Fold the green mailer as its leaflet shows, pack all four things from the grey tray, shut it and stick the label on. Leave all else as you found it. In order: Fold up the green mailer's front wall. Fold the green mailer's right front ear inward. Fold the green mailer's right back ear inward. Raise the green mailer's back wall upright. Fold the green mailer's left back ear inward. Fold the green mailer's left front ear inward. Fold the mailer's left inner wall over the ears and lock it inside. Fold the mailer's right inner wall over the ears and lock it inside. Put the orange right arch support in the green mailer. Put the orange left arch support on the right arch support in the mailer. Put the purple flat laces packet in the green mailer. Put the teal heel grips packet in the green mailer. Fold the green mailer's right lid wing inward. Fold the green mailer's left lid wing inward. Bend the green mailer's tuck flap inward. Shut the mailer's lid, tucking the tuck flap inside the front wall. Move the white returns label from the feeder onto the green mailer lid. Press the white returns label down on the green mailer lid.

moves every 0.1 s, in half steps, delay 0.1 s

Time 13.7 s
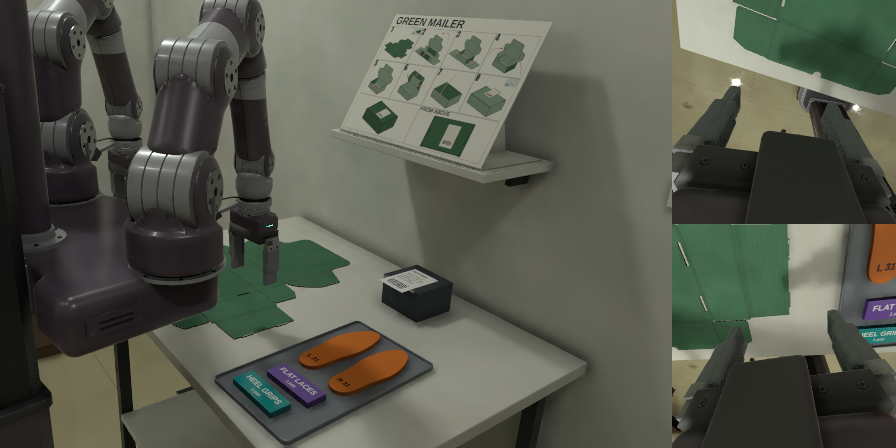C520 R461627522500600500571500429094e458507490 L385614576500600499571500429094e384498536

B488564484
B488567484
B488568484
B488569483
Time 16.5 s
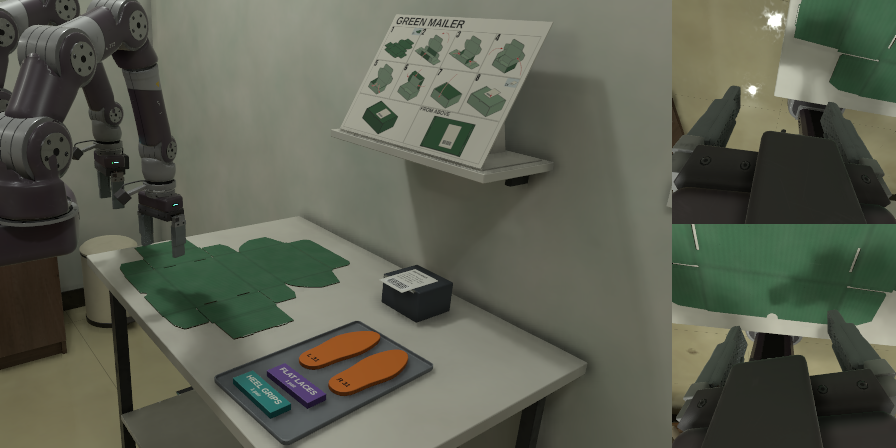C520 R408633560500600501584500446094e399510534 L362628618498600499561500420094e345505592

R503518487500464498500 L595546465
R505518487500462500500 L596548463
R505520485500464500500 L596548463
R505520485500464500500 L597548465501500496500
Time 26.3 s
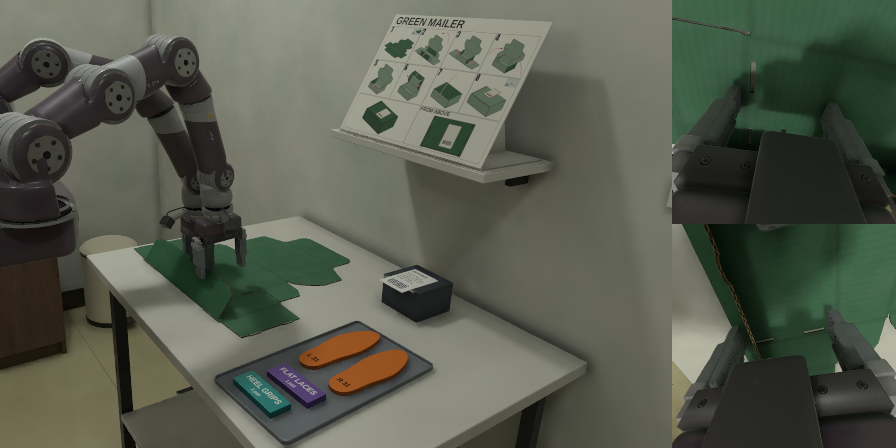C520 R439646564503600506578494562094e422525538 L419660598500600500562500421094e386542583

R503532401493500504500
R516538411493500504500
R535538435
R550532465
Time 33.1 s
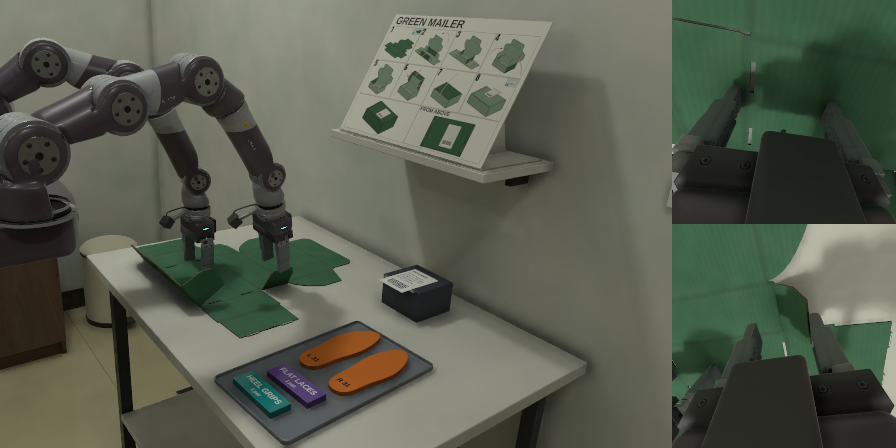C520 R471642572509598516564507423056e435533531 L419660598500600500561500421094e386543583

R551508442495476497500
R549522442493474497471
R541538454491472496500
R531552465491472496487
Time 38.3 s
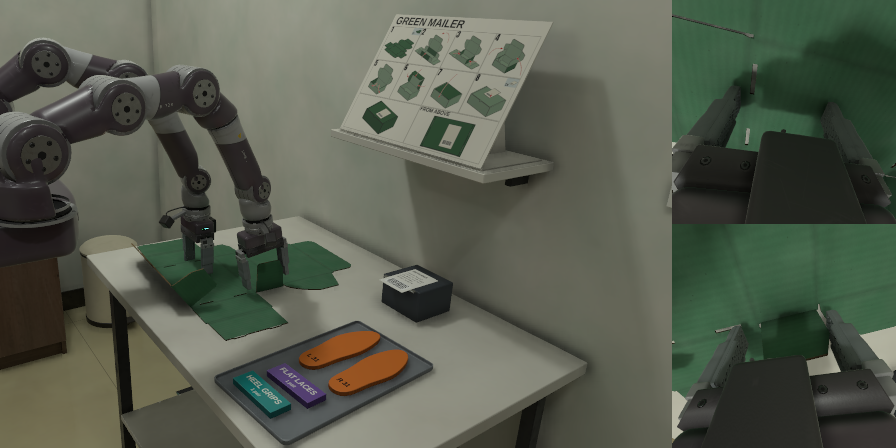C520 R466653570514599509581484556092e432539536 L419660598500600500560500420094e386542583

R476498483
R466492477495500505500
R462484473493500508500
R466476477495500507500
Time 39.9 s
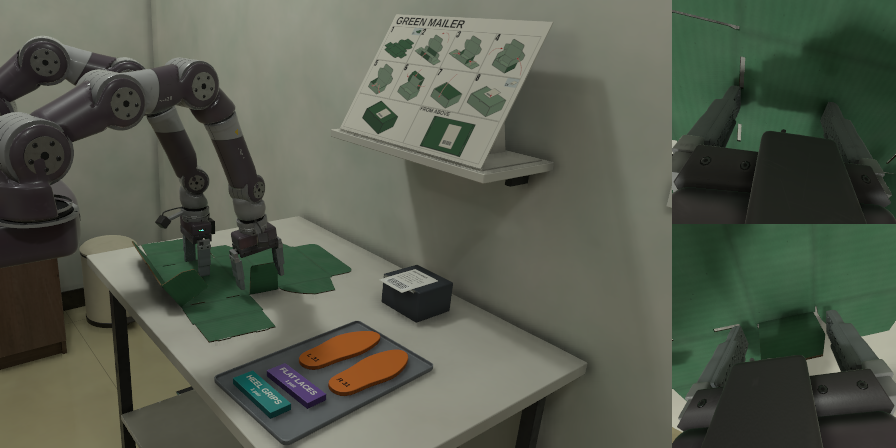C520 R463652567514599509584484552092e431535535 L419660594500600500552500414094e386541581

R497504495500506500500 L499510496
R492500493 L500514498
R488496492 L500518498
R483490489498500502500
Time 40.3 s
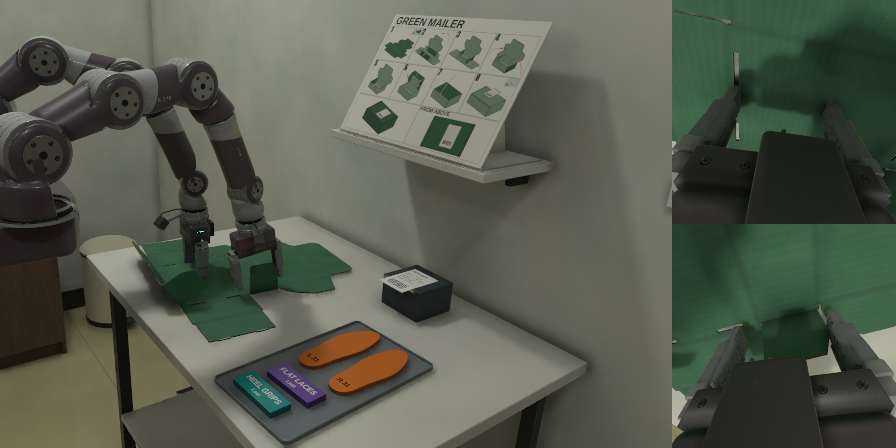C520 R462652566514599508585484549092e431536535 L419660593500600500550500413094e387541580

R481484488497500505500
R479480486
R477478487497500505500 L498518500
R474478485495500505500
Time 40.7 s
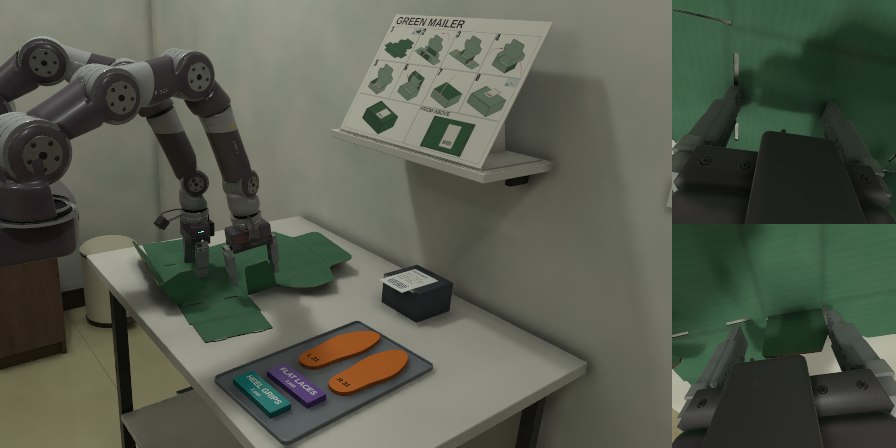C520 R459648564513599508586485549093e429531534 L419660593499600500549500413094e387541580

R476478485495500505500
R474480485497500505500
R474484485497500505500
R481494488
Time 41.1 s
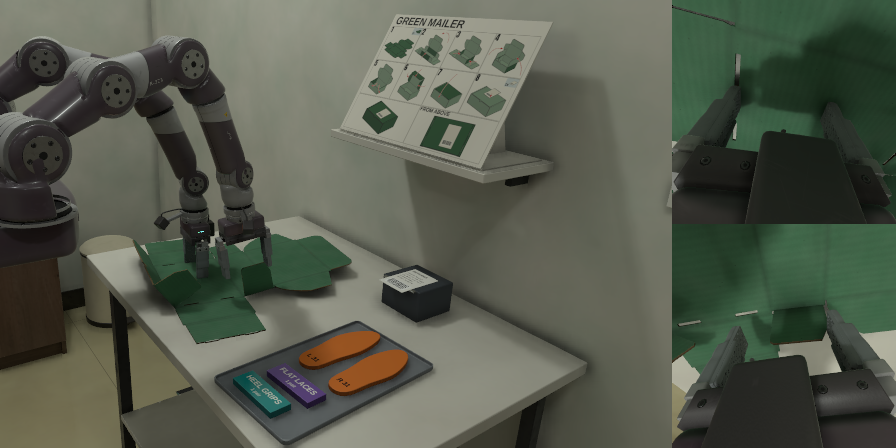C520 R455643562511599507586487550093e427526533 L419660593499600500549500413094e387541580

R488500492497500505500
hold
hold
R515504501500508500500
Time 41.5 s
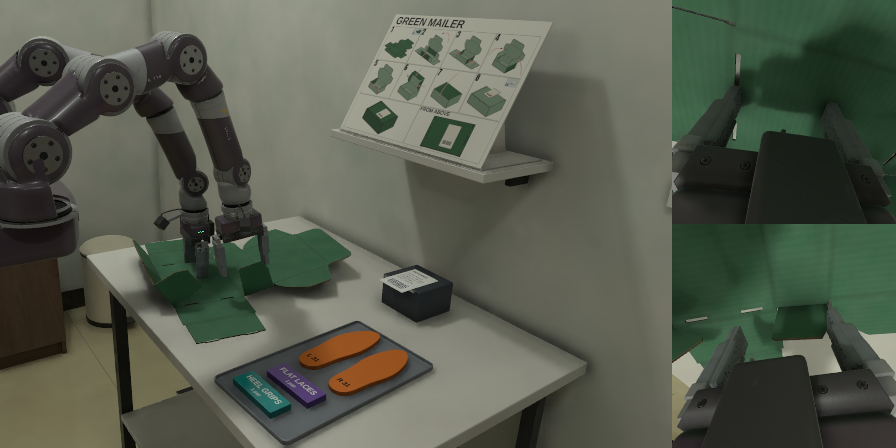C520 R454642561511599506586488550093e426524532 L419660593500600500549500413094e387541580

R537508509502514498500
R542520514 L498514500
R536534517 L498510500500498498500
R528536517 L498510500500496498500
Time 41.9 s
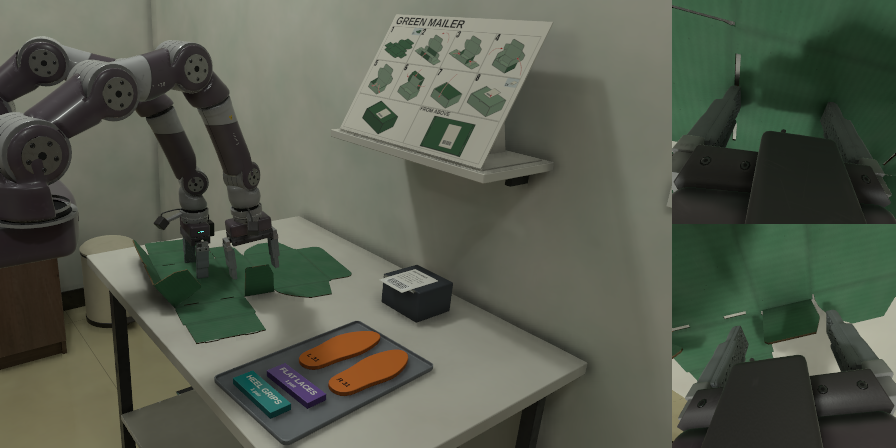C520 R461645563512599506589486544092e429528532 L419660593500600500549500413094e387541580

R522528516500496498500 L498510500500494498500
R518514519502492498500 L500510502500490498500
R517504523502488500500 L503510503500486498500
R518498527502486500500 L503510503500484498500
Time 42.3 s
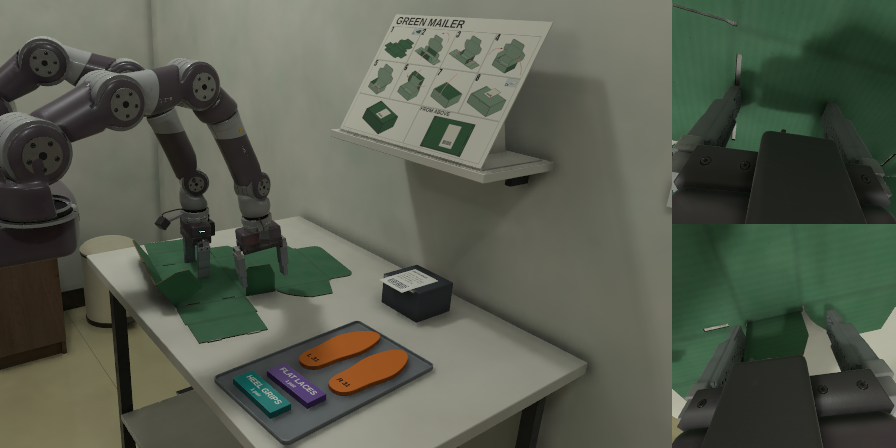C520 R465650567512599507587486548092e432536534 L419660594500600500553500415094e387541580

R518500527500486500500 L503510503500484498500
R516500527500486498500 L502510502500486498500
R516500527502488498500 L502510502500486500500
R514498526502488498500 L500510502500486500500
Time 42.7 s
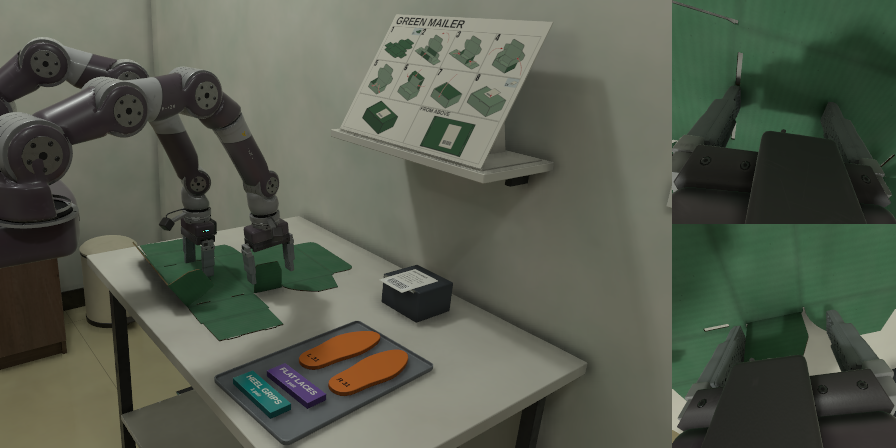C520 R469650573511599507581487557092e432540535 L420660594500600501561500421094e387542580

R510498520502490500500 L500508502500490498500
R503500512 L505500493500498500500
R496502501502498498500 L510492481502504500500
R492502493 L521492463502506500500
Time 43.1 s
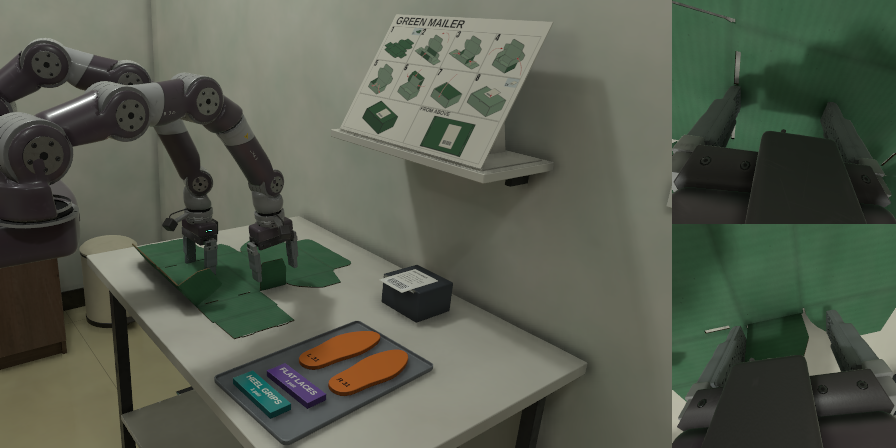C520 R471650576511599509578486561092e433543536 L422660594499600500565501424094e387542580

R492500491502500498500 L527498453502506500500
R492500493 L521508465
R492502493 L509514484500502500500
L501516496
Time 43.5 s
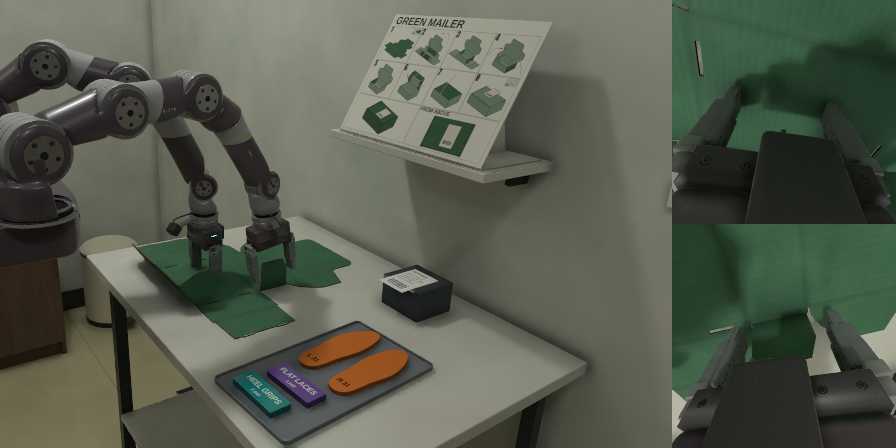C520 R469651575512599509578485561092e432541536 L426660586500600502562502421093e390543575

L498520500
L498520500
L498520500502500502500
hold
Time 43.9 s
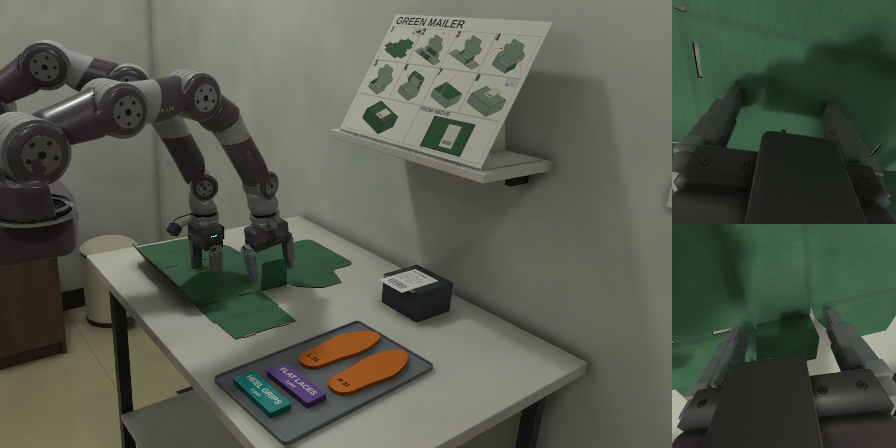C520 R469651575512599509578485561092e432541536 L426660586500600501562501421093e390544575

hold
R498506490502502500500
R496510482502504500500
R494508481500504500500
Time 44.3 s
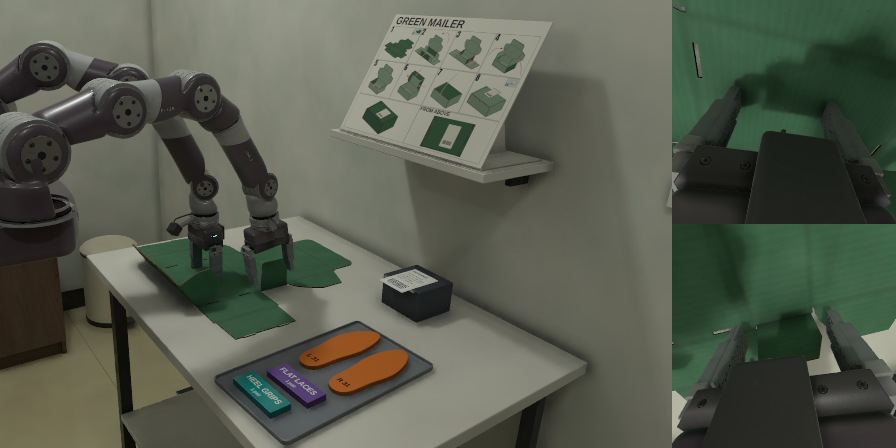C520 R468652573512599510578484560092e432541536 L426660586500600500562501421093e390544575

R491500486
R485492487
R483488485497500503500
R482486483495500505500
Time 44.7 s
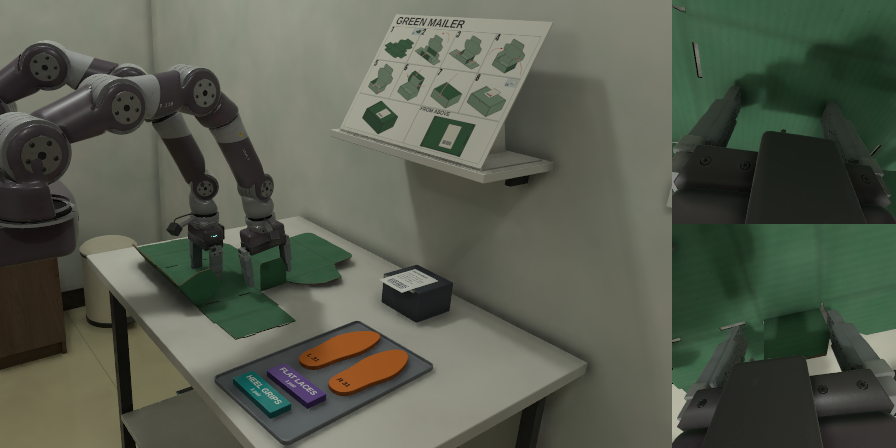C520 R467651571513599510579483559093e432539535 L426660586500600500562501421093e390544575

R480484484
R478484482497500505500
R478486482495500507500
R475490481
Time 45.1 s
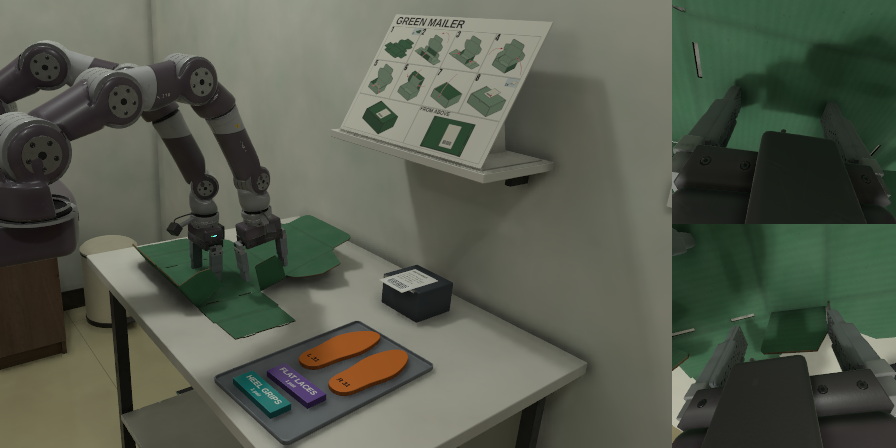C520 R464647569512599509579485559093e431534534 L426660586500600500562500421094e390544575

R475490481
R473490479495500505500
R475492479
R480498484
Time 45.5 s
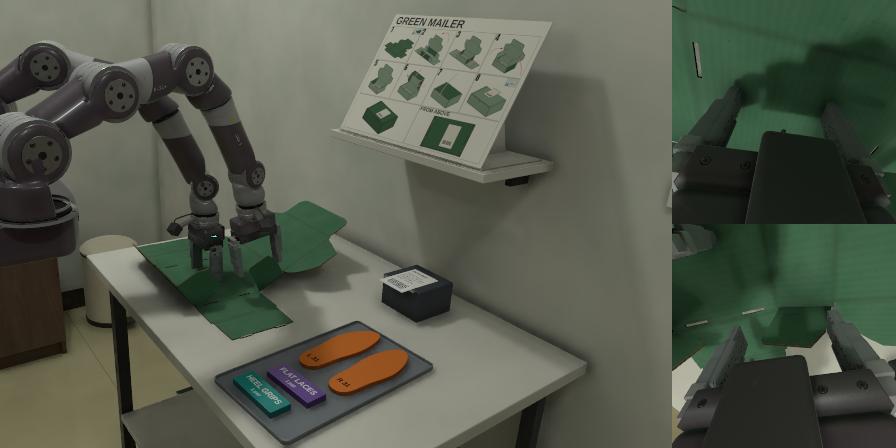C520 R461643567511599509579486559093e429529533 L426660586500600500561501421093e390544575

R488504490495500505500
hold
hold
R482500483492502510500
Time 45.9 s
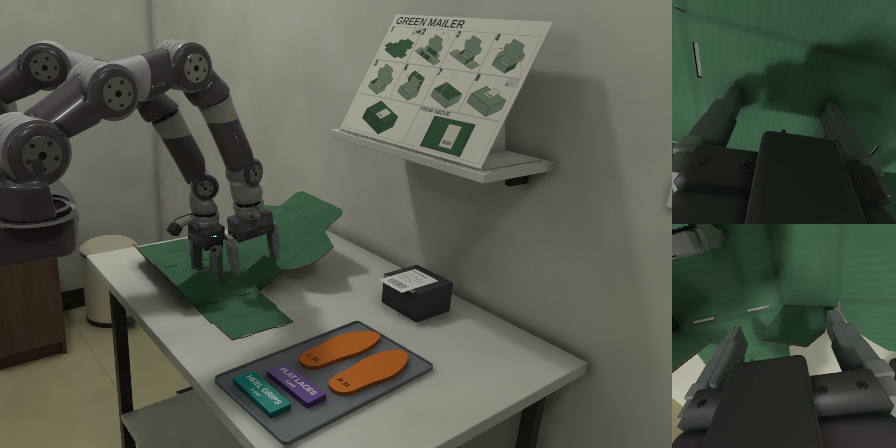C520 R460642566511599508579487559093e429528533 L426660586500600500561501421093e390544575

R472494473489504517500
R465494469486504519500
R463496471484502522500
R459498470483500524500
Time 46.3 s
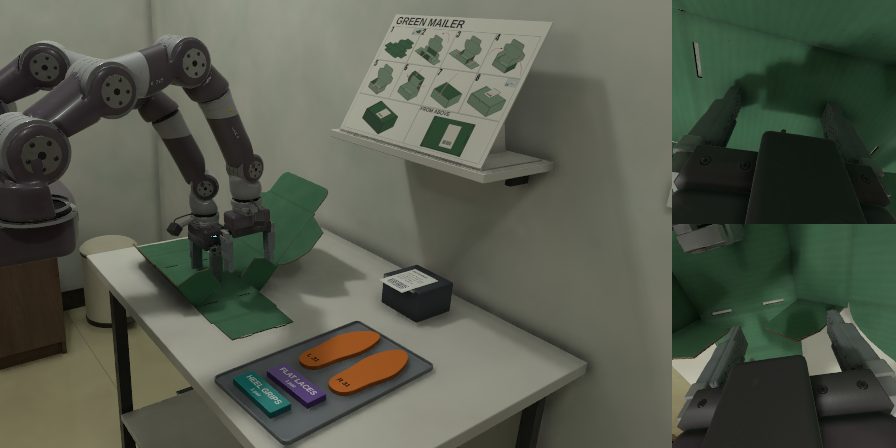C520 R456640562503600502581496558093e428525532 L426660586500600500561501421093e390544575

R459502470481500525500
R461508470483500524500
R466512473484500522500
R475514481489500517500
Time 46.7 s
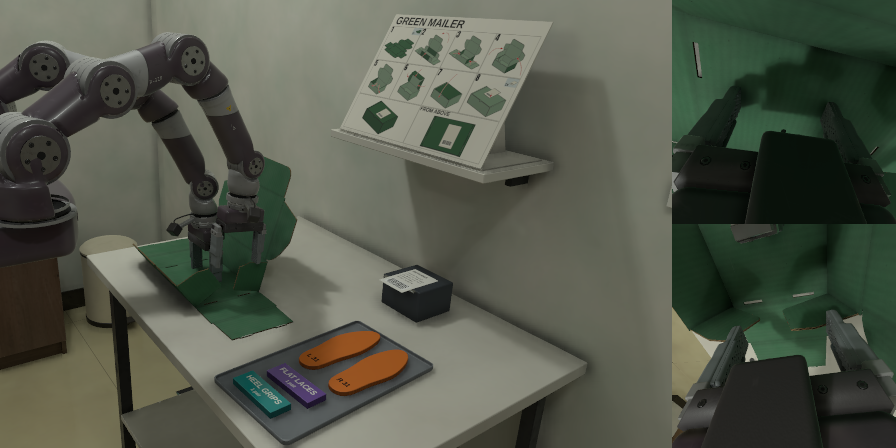C520 R449638557490599493581512558091e428524532 L426660586500600501561501421093e390544575

hold
hold
hold
R497514497490500512500
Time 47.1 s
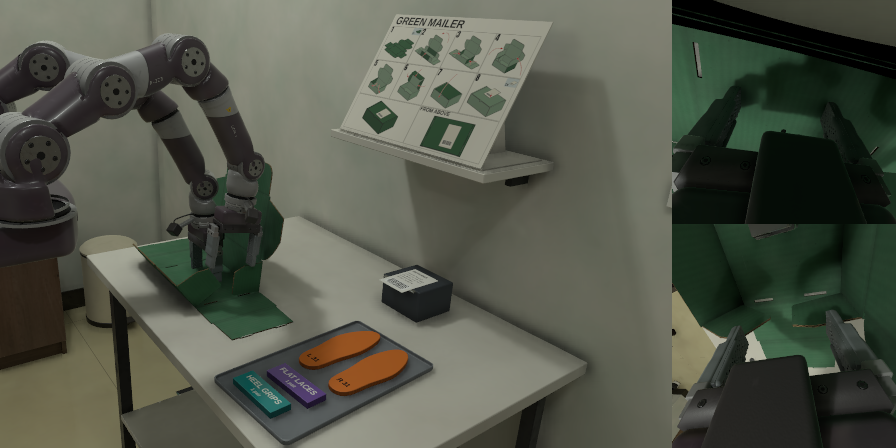C520 R447638556487599491580516557091e428525532 L426660586500600501561501421093e390544575

R497514497486500519495
R496516499483500524500
R496520499485500524493
R498520498489500517500
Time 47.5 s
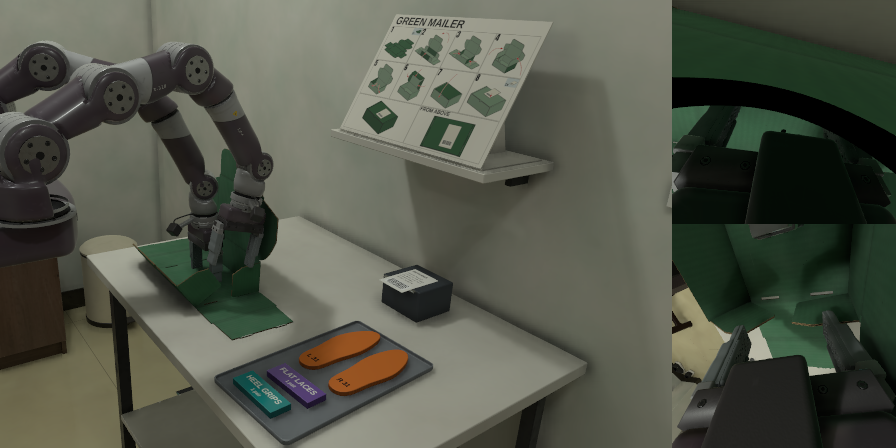C520 R447637556478596484578528556080e430529533 L426660586500600501561501421093e390544575

R495520497492500512500
hold
R495520497497498505500
R495520495503498497500
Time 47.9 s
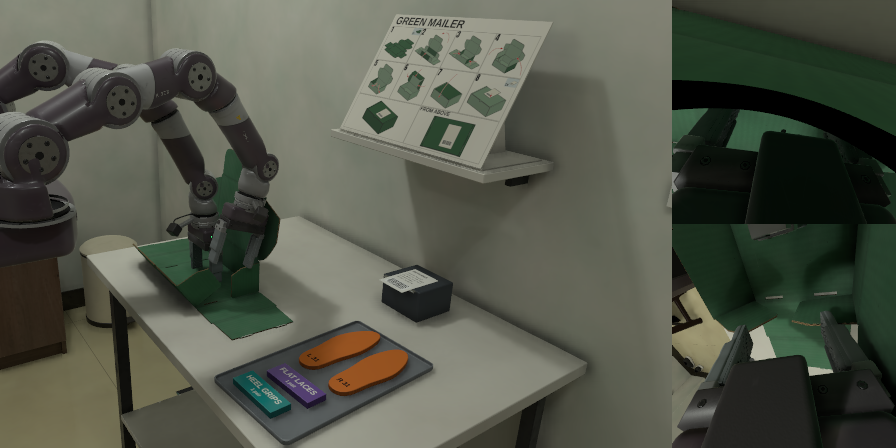C520 R446637556474595482578532554080e431532533 L426660586500600501561501421093e390544575

R491518494508498490514
R491516494507498492500
R493516495502498498500
R495522497500498502500
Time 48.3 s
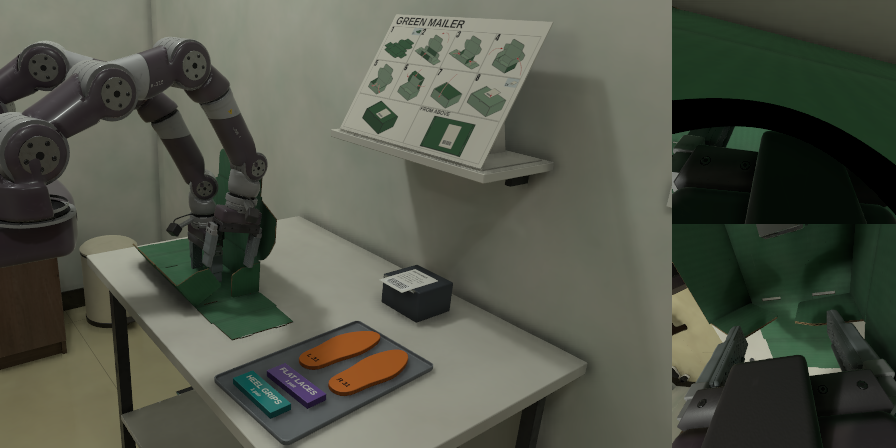C520 R445638555483598487580522557093e429527532 L426660586500600501561501421093e390544575

R495522497500500502500
R495522497500500500500
R498522498500498500500
R500522500500498502500
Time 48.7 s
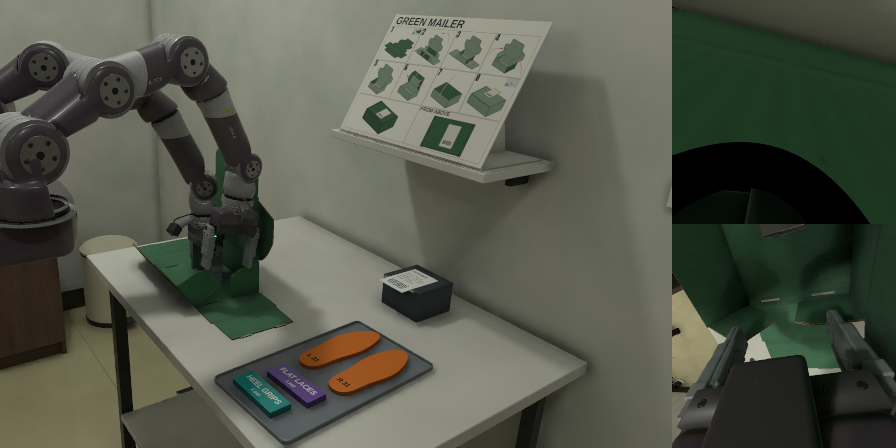C520 R445639555486599490581517557093e428525532 L426660586500600501561501421093e390544575

R500522500500498502500
R500524502
R500524502498500502492
R502526502500500500500
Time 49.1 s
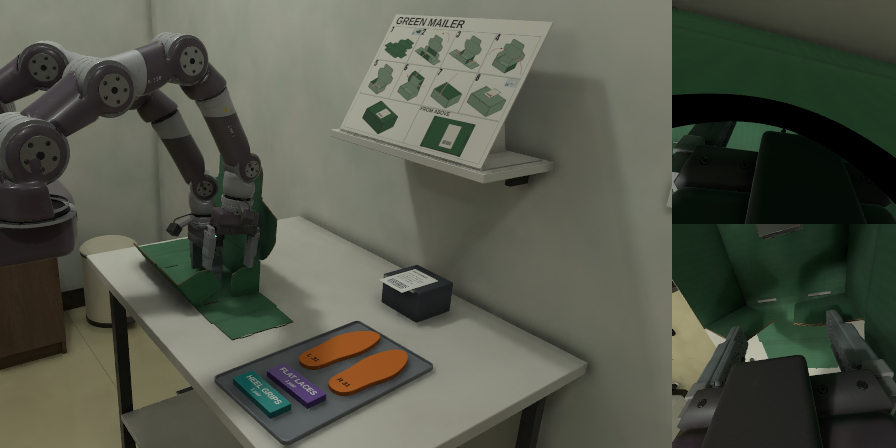C520 R445639555488599491581515557090e428525532 L426660586500600501561501421093e390544575

R502524502502498500497
R502524500502498500500
R500524500502500500496
R500526502502500500500
